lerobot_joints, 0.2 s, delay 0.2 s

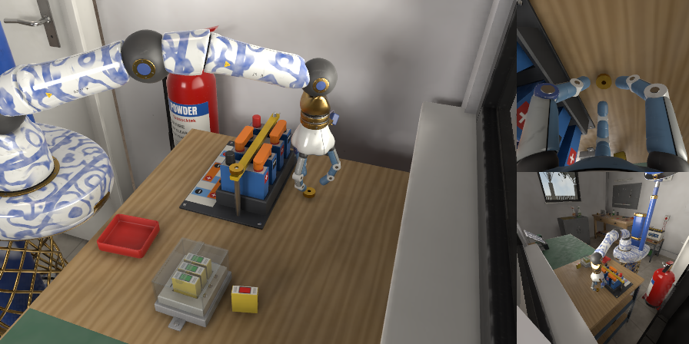R joints -18 65 6 40 -5 75 68, 664 226 49, 0 1 -100, 70 -72 0, 44, tips 0 -30 146, 26 15 146, -26 15 146. Torso joints 481. Base. Camera 825 -585 692, -26 75 -61, 94 33 0
{"j1.pos": -18.4, "j2.pos": 65.4, "j3.pos": 6.1, "j4.pos": 39.8, "j5.pos": -5.5, "j6.pos": 74.7, "j7.pos": 68.2, "grip.pos": 31, "thumb_x.pos": 0.0, "thumb_y.pos": -30.1, "thumb_z.pos": 146.1, "index_x.pos": 25.9, "index_y.pos": 15.0, "index_z.pos": 146.2, "middle_x.pos": -26.5, "middle_y.pos": 15.0, "middle_z.pos": 146.2, "t1.pos": 481.3, "forward.pos": 0.0, "left.pos": 0.0, "turn_left.pos": 0.0}

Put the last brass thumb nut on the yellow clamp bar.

{"j1.pos": -18.2, "j2.pos": 67.3, "j3.pos": 5.8, "j4.pos": 42.1, "j5.pos": -5.5, "j6.pos": 70.0, "j7.pos": 68.1, "grip.pos": 32, "thumb_x.pos": 0.0, "thumb_y.pos": -30.7, "thumb_z.pos": 146.0, "index_x.pos": 26.7, "index_y.pos": 15.3, "index_z.pos": 146.2, "middle_x.pos": -27.3, "middle_y.pos": 15.4, "middle_z.pos": 146.2, "t1.pos": 481.4, "forward.pos": 0.0, "left.pos": 0.1, "turn_left.pos": 0.0}
